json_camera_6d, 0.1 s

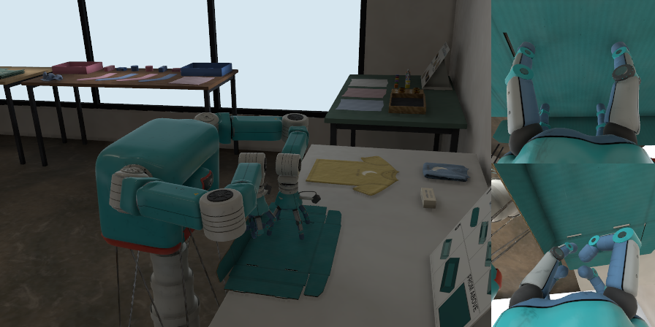R 26 204 1409, 4 93 36, 27 33 -90, 6, tips 0 0 123, 19 0 91, 0 20 91, -19 0 91. L 139 202 1585, 4 93 35, 47 30 -83, 126, tips 0 73 123, 72 0 123, 0 -73 123, -72 0 123. Base. Camera 781, -4 -93 -35
{"right": {"position": [0.026, 0.204, 1.409], "rotation": [0.962, -0.129, 0.242, 0.272, 0.334, -0.903], "gripper": 0.006, "thumb": [0.000, 0.000, 0.123], "index": [0.019, 0.000, 0.091], "middle": [0.000, 0.020, 0.091], "ring": [-0.019, 0.000, 0.091]}, "left": {"position": [0.139, 0.202, 1.585], "rotation": [0.883, -0.196, 0.426, 0.468, 0.297, -0.832], "gripper": 0.126, "thumb": [0.000, 0.073, 0.123], "index": [0.072, 0.000, 0.123], "middle": [0.000, -0.073, 0.123], "ring": [-0.072, 0.000, 0.123]}, "base": [0.000, 0.000, 0.000]}

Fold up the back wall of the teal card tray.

{"right": {"position": [0.037, 0.207, 1.401], "rotation": [0.993, -0.079, 0.087, 0.110, 0.348, -0.931], "gripper": 0.006, "thumb": [0.000, 0.000, 0.123], "index": [0.020, 0.000, 0.091], "middle": [0.000, 0.020, 0.091], "ring": [-0.020, 0.000, 0.092]}, "left": {"position": [0.136, 0.202, 1.587], "rotation": [0.883, -0.196, 0.427, 0.469, 0.297, -0.832], "gripper": 0.126, "thumb": [0.000, 0.073, 0.123], "index": [0.072, 0.000, 0.123], "middle": [0.000, -0.072, 0.123], "ring": [-0.072, 0.000, 0.123]}, "base": [0.000, 0.000, 0.000]}
